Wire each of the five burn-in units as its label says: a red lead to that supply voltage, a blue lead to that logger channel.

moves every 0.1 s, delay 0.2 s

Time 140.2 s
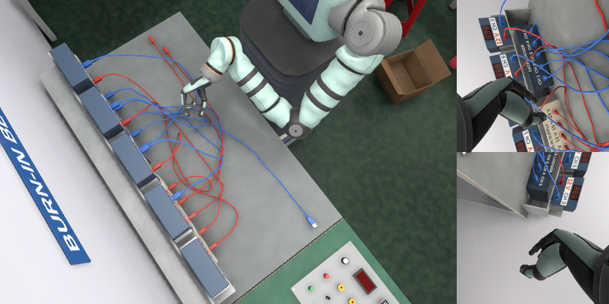C576 R405736448426562527466500406013t512521604i513558606m506536563e493722510 L482736338500561421600500500014t513479605i513443606m506463562e558733327

B500568500
B500567500
B500565499
B500561499
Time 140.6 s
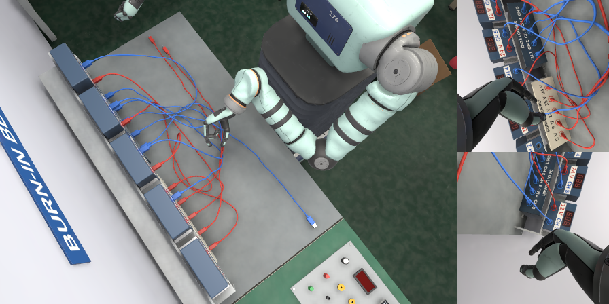C576 R421736424426562527466500406013t512521604i513558606m506536563e510722486 L499736314500561421600500500014t513479605i513443606m506463562e575733304

B500557500
B500550500
B500543500
B500535500
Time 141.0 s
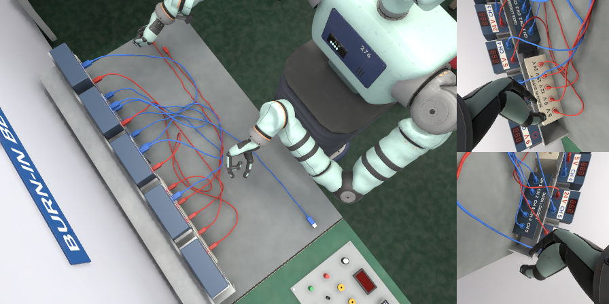C576 R437736402426561527465500406013t512521604i513558606m506536563e525722464 L514736291500561421600500500014t513479605i513443606m506463562e590733281

B500526500
B500516500
hold
hold
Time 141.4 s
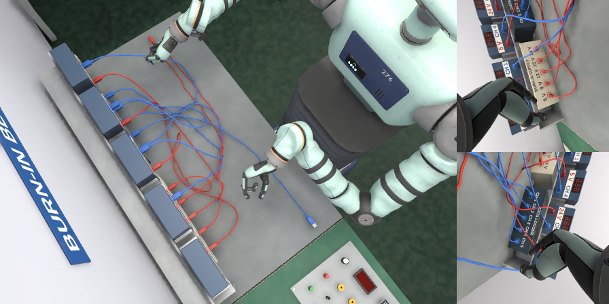C576 R446736388426561527465500406013t512521604i513558606m506536563e534722451 L523736278500562421600500500014t513479605i513443606m506463562e599733268

hold
hold
hold
hold
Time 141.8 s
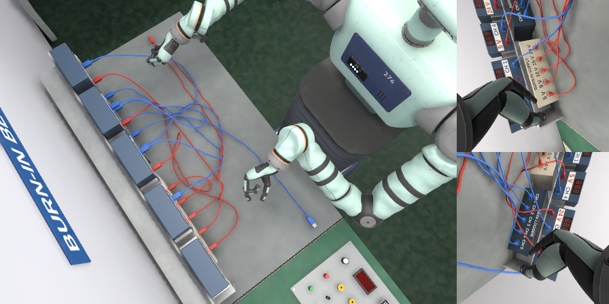C576 R447737388426562527465500406013t512521604i513558606m506536563e535722450 L523736278500561421600500500014t513479605i513443606m506463562e600733267

hold
hold
hold
R499501510500505500500t500502500i500496499 L513500497498498501500
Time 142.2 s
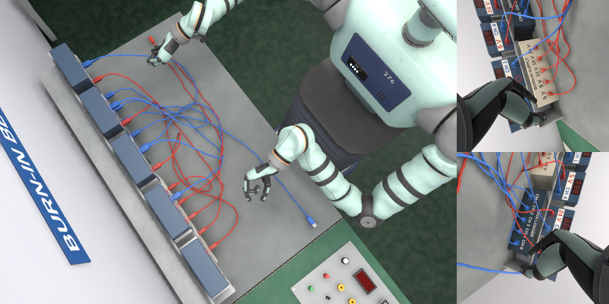C576 R447736388426562527466500406013t512521604i513558606m506536563e535722450 L524736277500561421600500500014t513479605i513443606m506463562e600733267

R496504519500510501500t501512498i502487497m500500498 L526502493496495502500
R494506528501513501500t501504500i501495499m499500500 L537505489497491502500
R493508536501516500500t500499501i500502501 L545507486500487501500
R490512544500519499500m500500501 L551510483502483501500e539520512
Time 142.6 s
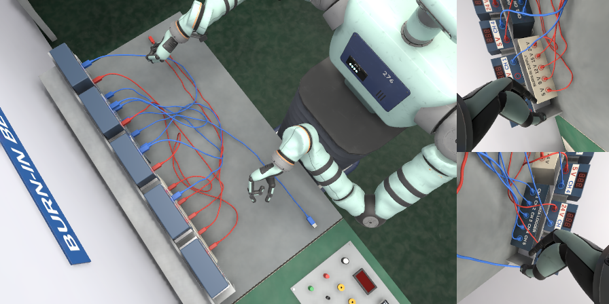C576 R445738392428562532459500409009t513523604i513554605m506536562e537724449 L529737276502559419600501503014t513479605i513443606m506463562e604735267

R488515548500521499500 L555513480503481500500e543518514
R489521546500520499500 L555517480504480500500e546516516
R491525539500517499500 L551523483504481500500e545511515
R494529525500511499500 L539530489504486500500e538506508
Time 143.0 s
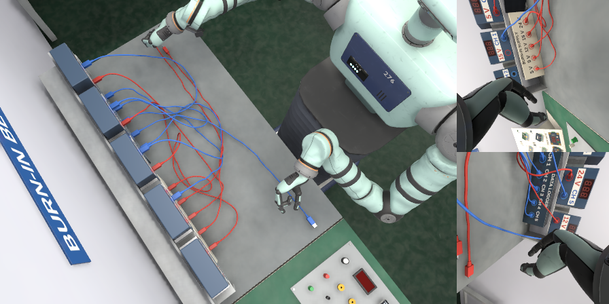C576 R441744411440562550436501423010t513523605i513555606m505536562e541727448 L550742269519561423597502525014t513479605i513443606m506463562e621743271

R497532513500506499500 L525535495503491500500e528502503
R500529505501503500500 L513534499501495500500e516500500
R501524501 L505529500500497499500e507499498
R501518500500501502500 L502522500498498498500
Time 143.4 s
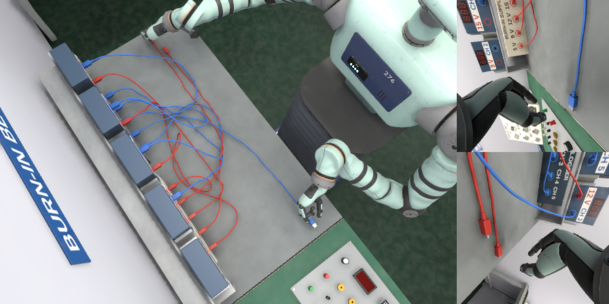C576 R438755423451564559424501435010t513523605i513555606m505536562e543732444 L567753264533565432590501544014t513479605i513443606m506463562e638746275

R501511500500502503500 L501514501496500498500
R502505499 L501507501497500499500
L502501500499500500500
hold
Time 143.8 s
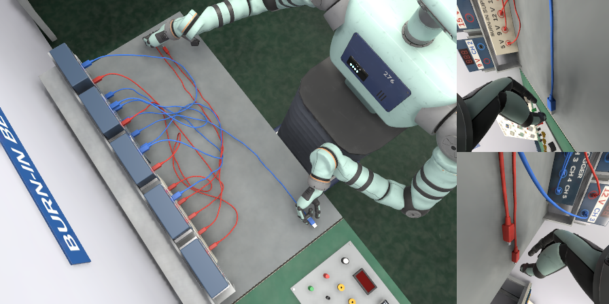C576 R438766424451562561422500438010t513523605i513555606m505536562e545735440 L569765264537562431588500547014t513479605i513443606m506463562e639746274

L501499500
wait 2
L500499500
R502497499
hold
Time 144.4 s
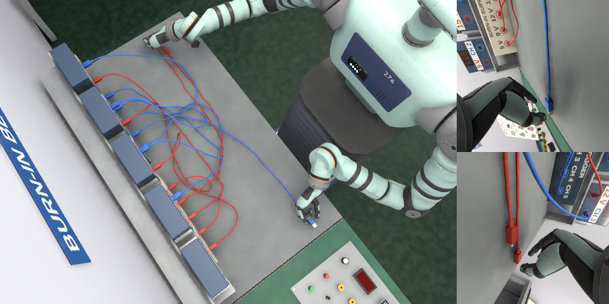C576 R438766424451562562422500438010t513523605i513555606m505536562e545735440 L569766264537562431588500547014t513479605i513443606m506463562e639746274

hold
hold
R501502500 L501503499500499500500
R501505500500499500500 L501507499
R501507499 L501508499500499500500
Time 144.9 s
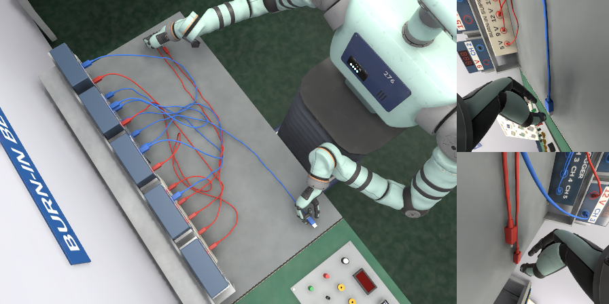C576 R438766424451562561422500438010t513523605i513555606m505536562e545736440 L569766264537562431588500547014t513479605i513443606m506463562e639746274

R502507499500499501500t500505500i500496500 L501508499t500496500i500504500
R502505500t500507500i500494500 L501506500t500494500i500506500
R501503500t500507500i500494500 L502504500i500506500
R501502500t500507500i500493500 L501502500t500494500i501506500
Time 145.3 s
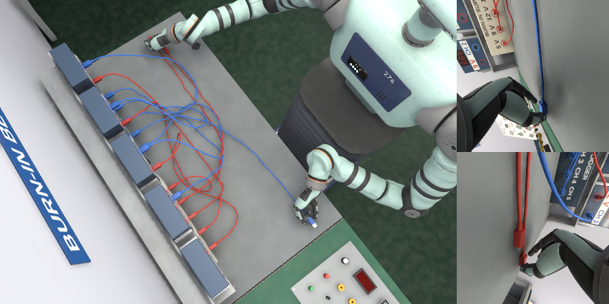C576 R438770424450562561422500437010t513523605i513555606m505536562e545736439 L568770264538561431587500549013t513478605i513443606m506463562e639746274

Rt500501500 L501501500t500494500i501506500
Rt501505498i501495498 Lt500497499i500503499
Rt502510496i502491496m500500498 Lt501493497i501507497m500500499
Rt502513495i502488495m500500497 Lt502490496i502511496m500500497
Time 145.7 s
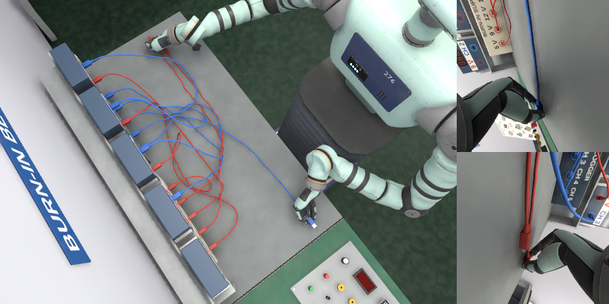C576 R439771424450562561423499437002t512528606i513550607m505536562e546737439 L568771264538561431587500549005t513473605i513449606m506463562e639746274

Lt502489496i502511496
Ri502489496m500500497 Lm500500497
Rm500500497 Lt501489497i501511496m500500497
R501491500t502511497 L501494500502500500500t501490497
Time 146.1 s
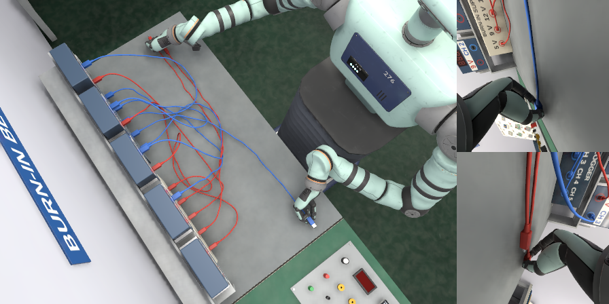C576 R438772424450562561423499437001t512530604i513549606m505536560e546736439 L569772264538561431587500549004t513472604i514450605m506463560e639746274

R501479500 L501485499504502499500i501510497m500500497
R503467496500499501500t501510497i501490496m500500497 L501475499506503498500e499499497
R506457489499496501500 L500469499506503498500t501490497i501509497m500500498e496500500
R511455476499491501500t501510497i501491497 L494465496505505498500m500500498e490500500
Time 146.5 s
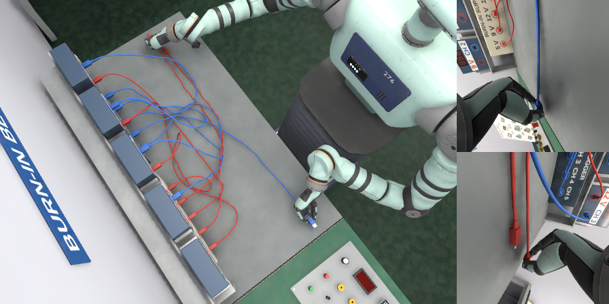C576 R438766424450561561423499437001t513529605i514549606m505537557e545736440 L568768264538564433588497547004t513473604i513450605m506463556e639746274

R518460460499485502500m500500498 L485463493504510498500t501491497m500500498e483497492
R522466449499481502500 L476465490504515498500e479492481
R523471444498479501500 L470470488504518499500e478485471
R524475443498478501500m500501499 L469475488503520499500
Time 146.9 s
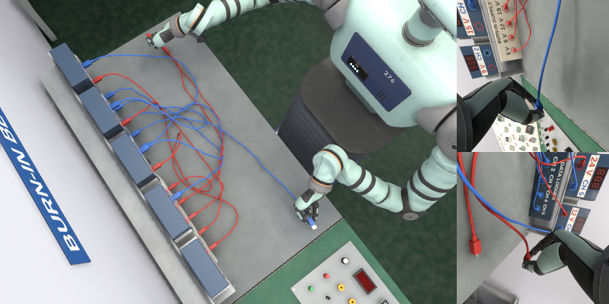C576 R444749410439561550435497424001t512529605i513549605m506537554e545732445 L563753262532568434593490536004t513473604i513450605m506463554e635745273

R524477443498477501500 L470479490503521499500
R524479442498477501500 L473482491503522500500
R525481441497478501500 L475484493502522500500
R525482440497478501500 L477485494502521500500
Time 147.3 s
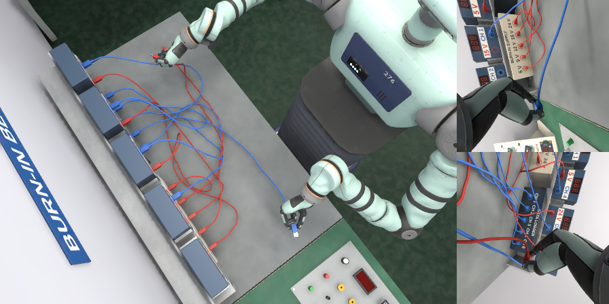C576 R453738384425561527462494407001t512529605i513549605m506538553e542728448 L549743257513571431599487505004t513473604i513450605m506463554e626737259

R524484440498478501500 L479486496502521500500
R523487440498479500500e473498481 L481487498501521501500
R523489440498479500500e473500475 L482488499501520501500
R524490439498480500500 L482490500501520501500
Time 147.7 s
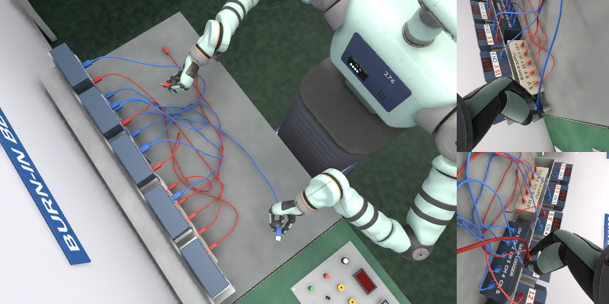C576 R463732358420560500493491401001t512529605i513549605m506538553e532725444 L538737255491572432596487473004t513473604i513450605m506463554e623726246

R524492439498481500500 L483491501501520501500
R524495439499481499500 L482492501501520502500
R524497438499482499500 L479494500501521502500
R523499438499483499500e481501453 L477496499502520502500
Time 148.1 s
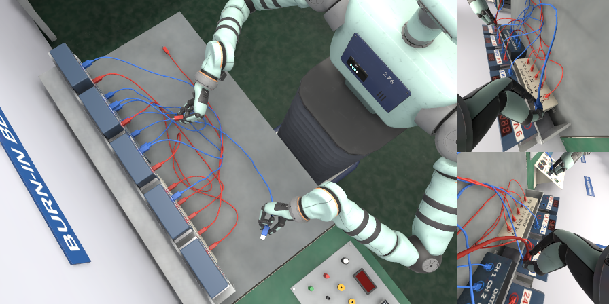C576 R473729331423560476522490403001t512529605i513549605m506538553e521725432 L529733256470573438583488446004t513473604i513450605m506463554e623717239

R523501438500483499500e484500450 L474497497502519502500
R522501438501484499500 L471498495501518504500
R519501439502485499500 L470499492501515506500
R515502442503486499500t503509497 L471501491502511507500t502491498m500499499
